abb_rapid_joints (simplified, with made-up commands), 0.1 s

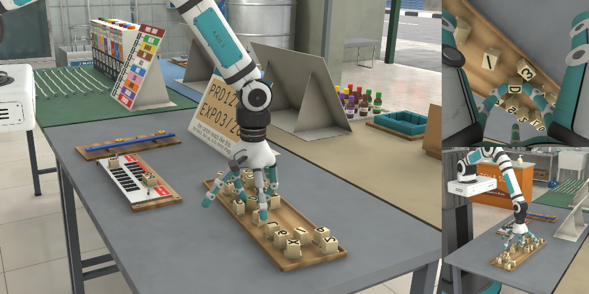R joints 13 55 92 0 33 -92, 615 -126 39, 0 0 -100, 19 98 0, 155, tips 0 -119 127, 112 -36 129, 12 16 147, -69 95 130, -20 -7 148. Torso joints 766. Base. Camera 197 -1053 530, 33 88 -34, 94 -34 0
MoveAbsJ [12.9,54.5,91.8,0.0,33.5,-91.8], v10, fine, tool0;
g_MoveTo 154.8;
Set_thumb [0.0,-118.8,126.9];
Set_index [111.8,-36.2,129.2];
Set_middle [12.0,16.3,147.4];
Set_ring [-68.7,94.8,129.5];
Set_little [-20.3,-6.6,147.9];
Set_torso [766.0];
Set_base [0.0,0.0,0.0];

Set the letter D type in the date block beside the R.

MoveAbsJ [12.9,54.0,92.0,0.0,33.7,-91.8], v20, fine, tool0;
g_MoveTo 153.4;
Set_thumb [0.0,-118.7,126.5];
Set_index [111.5,-36.4,129.5];
Set_middle [10.0,14.3,147.4];
Set_ring [-68.2,94.3,130.3];
Set_little [-19.1,-5.9,147.1];
